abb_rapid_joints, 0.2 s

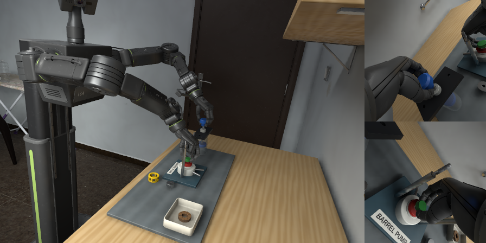R joints 96 12 -119 90 53 -62 86, 572 -5 78, 2 -14 -99, 99 13 0, 18, tips 13 22 104, 21 54 105, 5 53 105, -8 36 47, -18 35 43. L joints 110 52 -123 110 56 -37 58, 571 185 163, 12 -4 -99, -93 34 -13, 18, tips 11 -22 104, 20 -55 105, 5 -51 104, -8 -36 47, -18 -35 42. Torso joints 760. Base. Camera 803 -817 503, -30 90 -32, 93 34 10
T_ROB_R: MoveAbsJ [95.9,12.1,-118.8,90.4,53.0,-61.8,85.8], vmax, fine, tool0;
T_ROB_R: g_MoveTo 18.5;
T_ROB_R: Set_thumb [12.6,22.4,103.9];
T_ROB_R: Set_index [20.6,53.7,105.1];
T_ROB_R: Set_middle [4.9,53.2,104.9];
T_ROB_R: Set_ring [-8.4,35.7,47.0];
T_ROB_R: Set_little [-18.3,35.2,42.7];
T_ROB_L: MoveAbsJ [109.7,52.2,-123.0,109.7,56.3,-37.2,58.0], vmax, fine, tool0;
T_ROB_L: g_MoveTo 18.1;
T_ROB_L: Set_thumb [11.3,-22.4,103.7];
T_ROB_L: Set_index [19.5,-55.2,105.3];
T_ROB_L: Set_middle [4.7,-51.2,104.2];
T_ROB_L: Set_ring [-8.4,-36.2,47.1];
T_ROB_L: Set_little [-18.2,-35.2,42.4];
Set_torso [759.7];
Set_base [0.0,0.0,0.0];

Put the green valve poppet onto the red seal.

T_ROB_R: MoveAbsJ [94.4,12.5,-118.0,90.1,51.6,-62.2,85.5], vmax, fine, tool0;
T_ROB_R: g_MoveTo 3.6;
T_ROB_R: Set_thumb [13.7,33.1,101.1];
T_ROB_R: Set_index [19.5,47.9,103.4];
T_ROB_R: Set_middle [4.6,48.7,103.2];
T_ROB_R: Set_ring [-8.9,35.0,47.5];
T_ROB_R: Set_little [-18.0,35.2,42.7];
T_ROB_L: MoveAbsJ [109.9,52.2,-123.0,109.8,56.5,-37.3,57.9], vmax, fine, tool0;
T_ROB_L: g_MoveTo 2.8;
T_ROB_L: Set_thumb [13.0,-32.5,101.6];
T_ROB_L: Set_index [18.9,-46.6,102.5];
T_ROB_L: Set_middle [4.7,-48.9,103.3];
T_ROB_L: Set_ring [-8.6,-35.5,47.0];
T_ROB_L: Set_little [-17.9,-35.3,42.3];
Set_base [-0.2,0.0,0.0];
